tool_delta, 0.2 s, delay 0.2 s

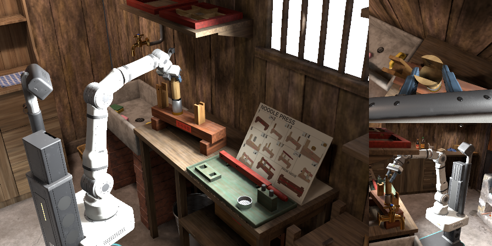R -92 818 2033, 26 74 62, 92 0 -39, 43. Camera 1129, -2 47 88, 100 5 0

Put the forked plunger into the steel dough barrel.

R493500508500499501486
